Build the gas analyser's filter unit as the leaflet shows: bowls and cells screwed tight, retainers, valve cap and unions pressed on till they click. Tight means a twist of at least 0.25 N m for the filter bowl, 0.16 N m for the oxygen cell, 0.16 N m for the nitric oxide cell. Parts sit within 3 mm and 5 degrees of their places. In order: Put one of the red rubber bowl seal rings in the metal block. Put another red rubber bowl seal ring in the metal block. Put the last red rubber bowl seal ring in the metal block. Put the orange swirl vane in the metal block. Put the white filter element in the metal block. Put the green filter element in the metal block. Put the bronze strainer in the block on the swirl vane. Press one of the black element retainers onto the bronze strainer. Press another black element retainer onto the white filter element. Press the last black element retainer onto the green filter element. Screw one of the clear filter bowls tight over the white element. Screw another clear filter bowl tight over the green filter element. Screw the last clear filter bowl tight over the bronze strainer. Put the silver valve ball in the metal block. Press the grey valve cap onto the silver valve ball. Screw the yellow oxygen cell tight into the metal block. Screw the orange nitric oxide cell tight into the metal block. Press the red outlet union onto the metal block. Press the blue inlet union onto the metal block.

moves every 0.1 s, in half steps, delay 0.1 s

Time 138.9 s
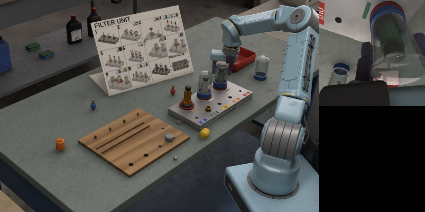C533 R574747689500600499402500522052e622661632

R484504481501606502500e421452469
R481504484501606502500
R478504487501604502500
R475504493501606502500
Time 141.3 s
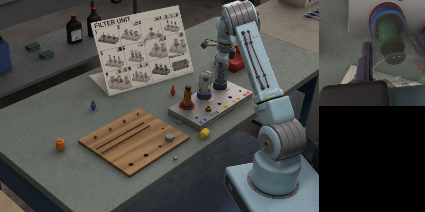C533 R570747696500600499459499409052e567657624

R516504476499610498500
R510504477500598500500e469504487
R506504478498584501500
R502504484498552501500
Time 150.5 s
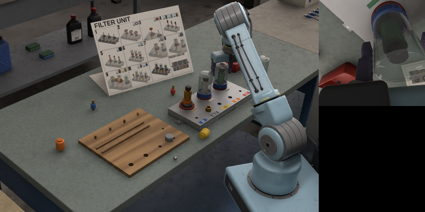C533 R574747694500600500410500457062e561658622

R481500518500392500500
R479498517500388500500e539494512
R475500512500390500500
R474500506500392500500
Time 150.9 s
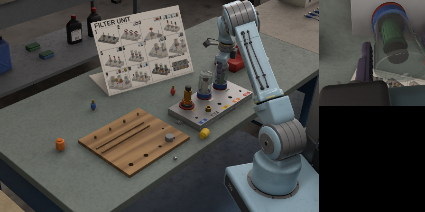C533 R569747698500600500470500405062e568657625

R473500498500392500500
R474498493500390500500
R474500489499392498500
R479500485499390498500
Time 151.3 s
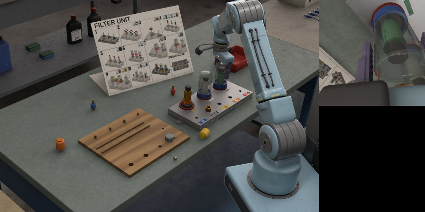C533 R564747697500600500550500413062e573656626

R481500480500390500500e533486496
R487500477500390500500e536484494
R492500475500390500500e534484493
R496500474499390498500e533484491
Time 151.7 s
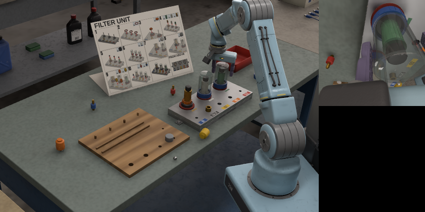C533 R560747692500600500598500478062e579653625

R503500471501390497500
R509500473500390500500
R514500475500390500500
R518500480499390498500
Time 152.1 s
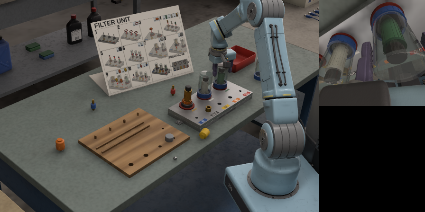C533 R561747686500600500582500557062e587650623

R519500484499390498500
R523500488499392498500e550500501
R528500495500394500500
R528500500500394500500
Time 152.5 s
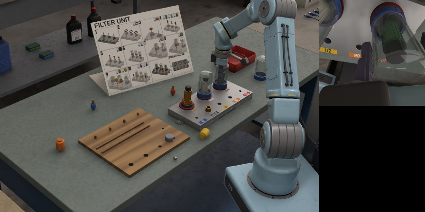C533 R566747683500600500514500599062e596649623

R526500505499394498500
R523500508499396498500
R520502513499396498500
R519500516499398498500e551524519
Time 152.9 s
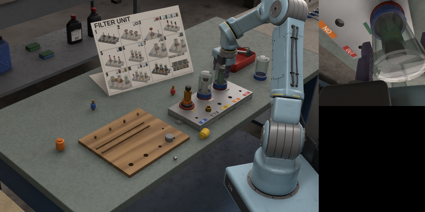C533 R571747685500600500439500579062e605650624

R514502520497398499500e572542529
R512502525497394499500e587562539
R506500526500402500500e569558533
R502498521500418500496e534538521
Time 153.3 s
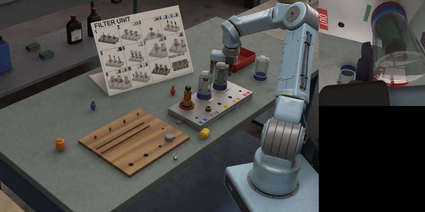C533 R574747689500600500401500513062e620659631

R498500512500446500500
R496502506500476500482
R496500501
hold
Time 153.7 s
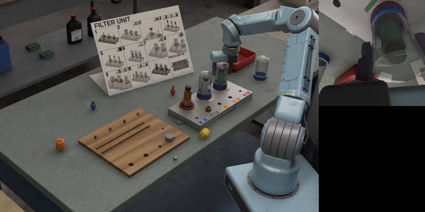C533 R574747692500600500402500480053e624664634

R499500496500520500500
R500500489500548500500
R497500482500576500500e471468481
R494500479500598500500e439446471
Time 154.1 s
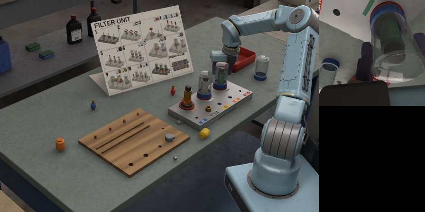C533 R574747690500600500400500504052e623663633

R489500478500606500500e415440465
R484500481501606502500e425454470
R481500486502606499500e446472478
R478498489502606499500
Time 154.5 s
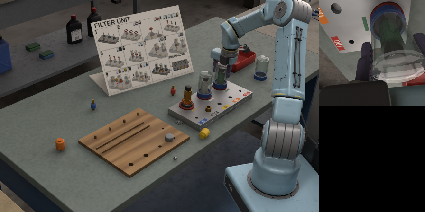C533 R572747686500600499432500573052e609653626

R476498494502606499500
R476498499502606499500
R475498503503608501500
R475498508503610501500
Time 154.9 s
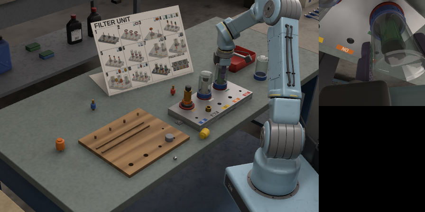C533 R567747684500600499506501600052e600650624

R477498513502610499500
R480498519502612499500
R485498521502610499500e463508504
R488498524502608499500
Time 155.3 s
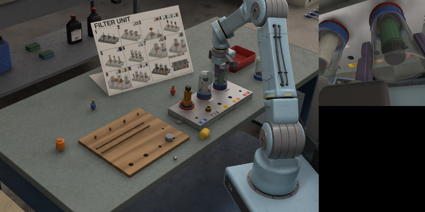C533 R562747686500600499578501562052e590650623

R493498526502608499500
R499498529502610499500
R504498526502610499500
R509498527502610499500
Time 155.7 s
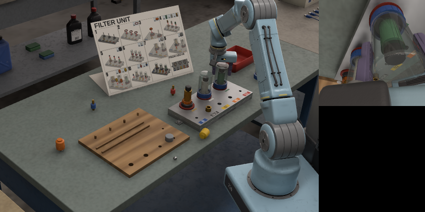C533 R561747691500600499599500485052e582652624

R514498525502610499500
R519498520502610499500
R521498515502610499500e479508502
R524498512502610499500
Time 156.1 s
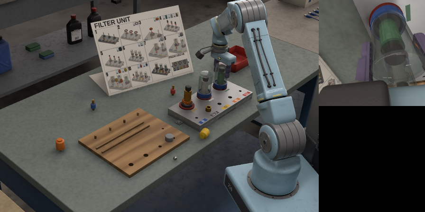C533 R564747696500600499555499416052e575655625

R525498507502608499500
R524498501502608499500
R525498497502608499500
R522498491502610499500
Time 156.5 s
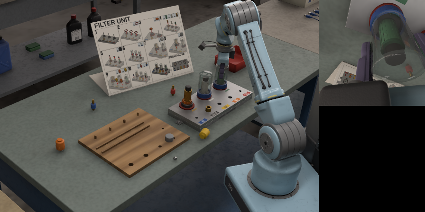C533 R569747697500600499476499403052e570657625

R521498487502610499500
R517500483500610500500e469502487
R512500482500602500500e471502486
R507500484500588500500
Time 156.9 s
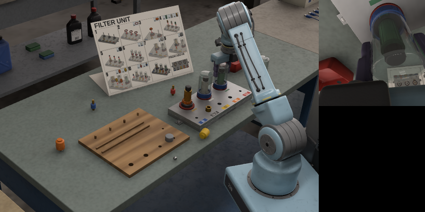C533 R573747694500600499413500451052e563658623

R504500488500562500500
R500500496500530500500
hold
hold
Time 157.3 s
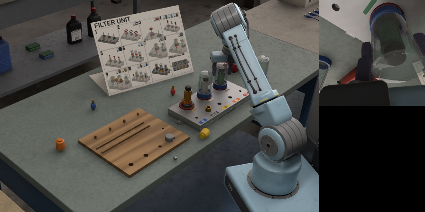C533 R574747692500600500401500484052e558659621

R502498499500506500514
R503498501500506500509
hold
hold
R500500500500502500500
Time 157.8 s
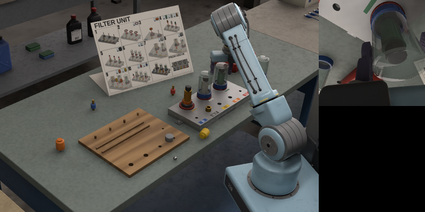C533 R574747692500600500401500486061e558659621

hold
hold
hold
R500482500
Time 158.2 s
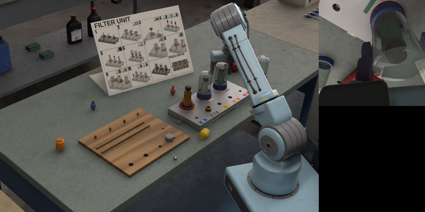C533 R574747692500600500401500487061e558659621

R502462499
R502438499
R503428503500496500504
R512448514500482500500
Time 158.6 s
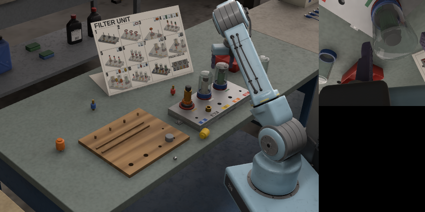C533 R574737692500600500401500487061e559656618

R526480528500462500500
R544496551499436498500
R556498566499416498500
R562500574500404500500
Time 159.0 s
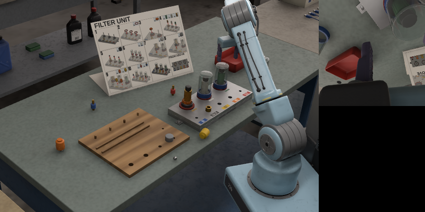C533 R581732700500600500412500452065e566655621

R561500572500400500500
R556500566500400500500
R551500562500402500500
R548500556502406499500
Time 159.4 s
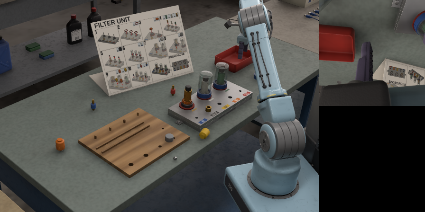C533 R593732715500600499468499405065e581663634

R548502550502408499500
R546514544500412500500
R544532540499414498500
R533542530500434500500
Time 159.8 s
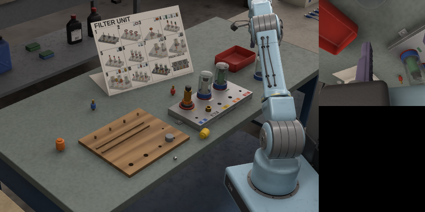C533 R603734726500600500535500406065e594674644

R519538514500464500500
R509526505502484499500
hold
hold
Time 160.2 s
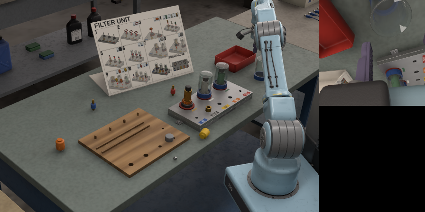C533 R607741729500600500558500418065e599682648

R500498500500500500500
hold
hold
R507502506
R516502513
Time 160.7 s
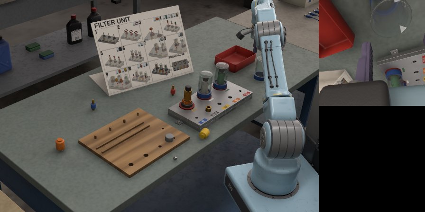C533 R607741729500600500558500418065e599682648

R520518513
R515538511
R507556506
R504566500
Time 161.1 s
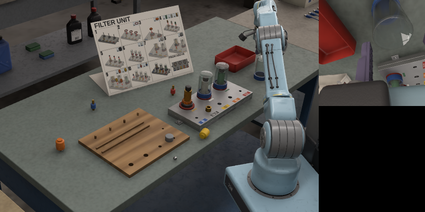C533 R610745732500600500558500418065e601688650

R504556499
R502536499
R501514497
R499504498
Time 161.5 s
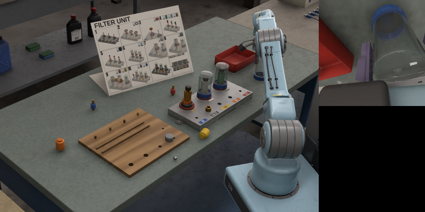C533 R611757732500600500558500418065e602691651

hold
R500500500500500500479
hold
hold
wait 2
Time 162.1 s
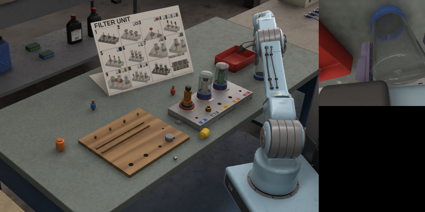C533 R611757731500600500558500418065e601690651

hold
hold
hold
hold
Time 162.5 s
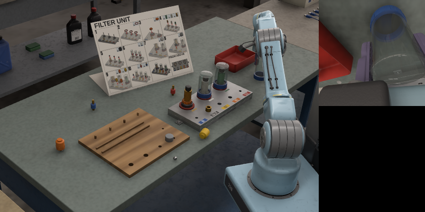C533 R611757731500600500558500418052e601690651

R500500500500500500490
hold
hold
hold
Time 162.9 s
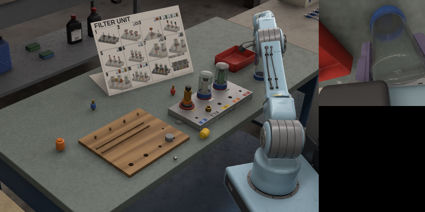C533 R611757731500600500558500418051e601690651

hold
R498482501
R495460498500494500500
R483430483500476500500e499450481
R466406468497456499500
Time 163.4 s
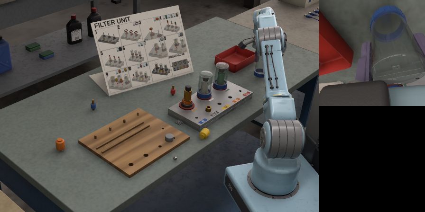C533 R610752731500600500561500421051e601688651

R448392452499432498500
R434396438500414500500
R433402430499404498500
R437418428497404499500
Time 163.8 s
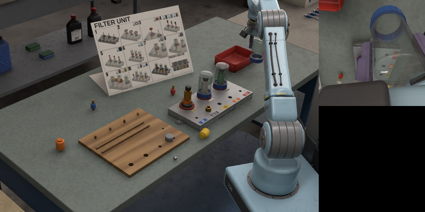C533 R599729719500600501593501464051e598668640

R436450427497400499500
R439480428499402498500
R444496430500402500500e506448444
R446500431498402501500e510456451
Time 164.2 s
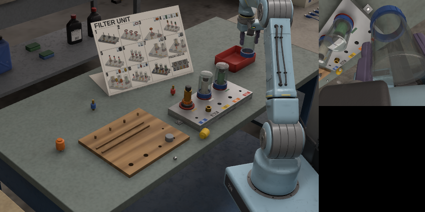C533 R586720703500600500593500537051e595651625

R452498433499404498500e507462454
R452498433499402498500
R455500436500402500500
R457500442500402500500
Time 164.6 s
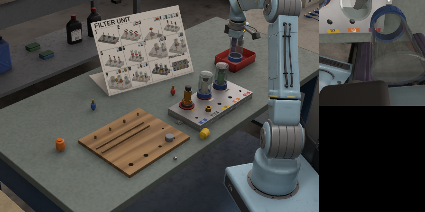C533 R575720689500600500544500590051e597642615

R456500444499400498500
R458500448497402499500
R457500451498402501500
R455500453500404500500e508488482
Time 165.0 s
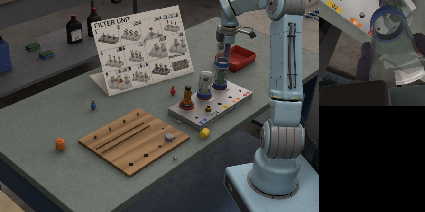C533 R566720677500600500471501596051e598638608

R454500456500402500500e507492486
R454500460499404498500e503496492
R448500463499402498500
R446498463498402501500
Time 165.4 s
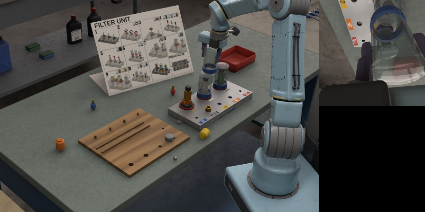C533 R556720667501600500414500551051e599636604

R445500466498402501500
R444500468500406500500
R453502474500426500500
R467502481500450500500
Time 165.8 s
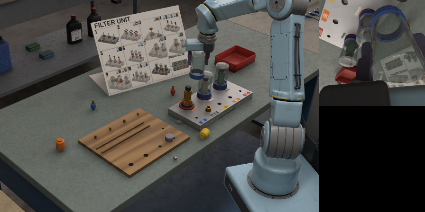C533 R544720659500600500402500482051e598636605

R473502487499460498500e501508513
R473504485499462498500e516516528
R478526489498470501500e517522538
R484554493499478503500e505524539
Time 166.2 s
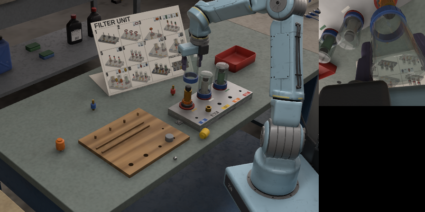C533 R539721656500600500412500453051e598638608

R490578496500486500500e495528541
R497588497
R500570500
R501546502
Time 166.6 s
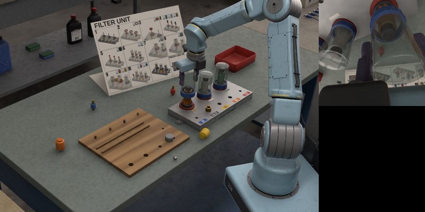C533 R537738655501600500416500446051e598644617

R500518500
R500504500
hold
R500500500
hold
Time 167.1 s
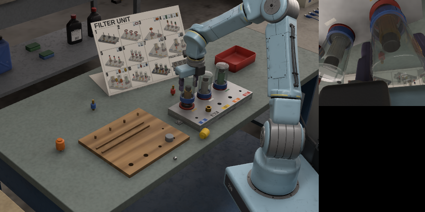C533 R537742655500600500416500446051e597646620

R500508500498500501500
R502514499496500500500
R502516499
R499512498
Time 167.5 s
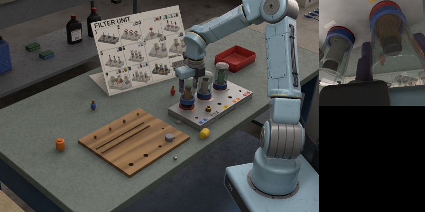C533 R537744655501600498416499446051e597647621

R499512498
R500514500
R499512498
hold
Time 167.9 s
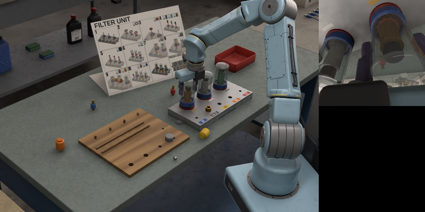C533 R537746655501600498416499447052e596648622

R499504498
hold
R499504496500502500500
R501504493500526500500
R505504485500556500500
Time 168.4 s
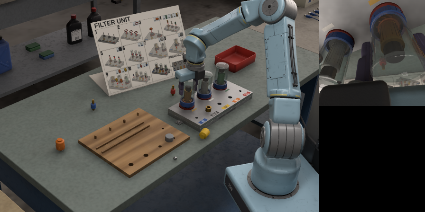C533 R537746655501600498414500449051e596648623

R503504480500582500500
R501504476499598503500
R497504475499604503500
R492504475501606502500e476482473
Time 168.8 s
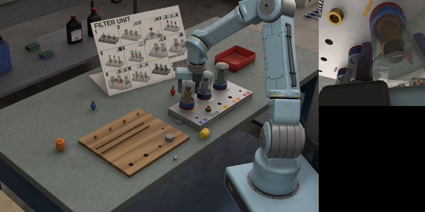C533 R538746651500600498400500510051e593644617

R488504477501606502500
R485504478501604504500
R480504482501606504500
R480504487501604504500
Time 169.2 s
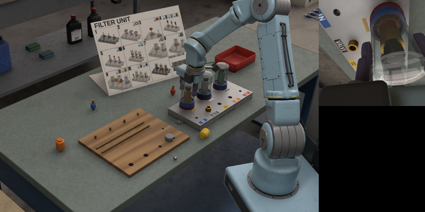C533 R536747647499600498437501578051e587641611

R477504490501608504500
R474504495503610503500
R477504501503610501500
R476504505503610501500
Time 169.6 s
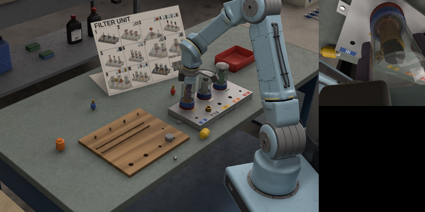C533 R531747645498600499513501599051e579639606

R478502511503612501500
R482502514503612501500e463506489
R485502517502612499500
R490502519500612500500
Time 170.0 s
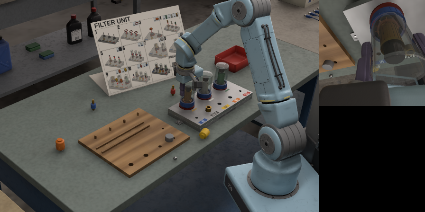C533 R527747648499600501582501558051e570640603

R496502521500612500500
R500502522500612500500
R504504522500614500500
R510504520500612500500
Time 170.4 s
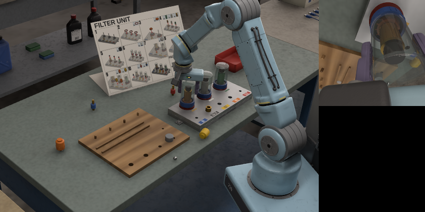C533 R525747653501600501598500479051e562642601

R515504516500612500500e475508493
R519504514500612500500e478508494
R521504509500612500500e477508490
R523504504500614500500e475506486
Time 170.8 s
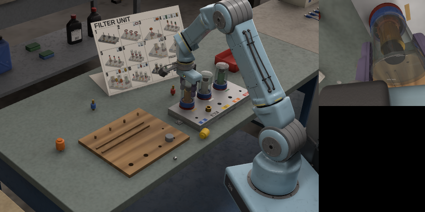C533 R528747657502600500551499414051e557644599

R525504498500614500500
R524504495500610500500
R523504488500612500500
R522506485500612500500
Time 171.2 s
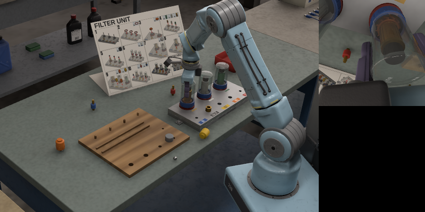C533 R533747658502600499471500404051e552645596

R519506482498604501500
R514506481497586499500e480504482
R509506484497560499500
R503506490498528501500
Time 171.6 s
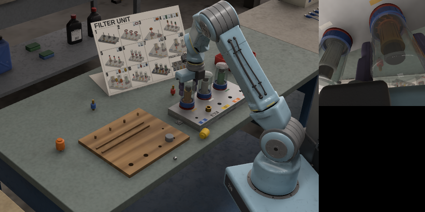C533 R537747655501600498416500446051e546646592

hold
hold
R500502496500500500515
R503500497500500500511
